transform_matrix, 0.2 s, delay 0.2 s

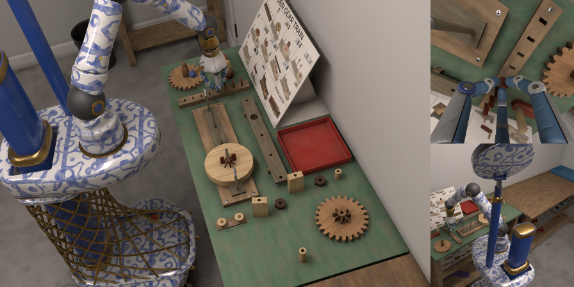R 436 215 892, 0 0 -100, -17 99 0, 14, tips 0 -15 147, 13 7 146, -13 8 147. Base. Camera 488 -1097 2092, -5 66 -75, 99 -8 -13
matrix: -0.985 -0.172 0.000 0.436 -0.172 0.985 -0.003 0.215 0.000 -0.003 -1.000 0.892; gripper: 0.014; thumb: 0.000 -0.015 0.147; index: 0.013 0.007 0.146; middle: -0.013 0.008 0.147
base: 0.000 0.000 0.000

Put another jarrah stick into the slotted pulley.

matrix: -0.985 -0.173 0.002 0.436 -0.173 0.985 -0.003 0.215 -0.001 -0.003 -1.000 0.892; gripper: 0.006; thumb: 0.000 -0.010 0.147; index: 0.009 0.005 0.146; middle: -0.009 0.006 0.147
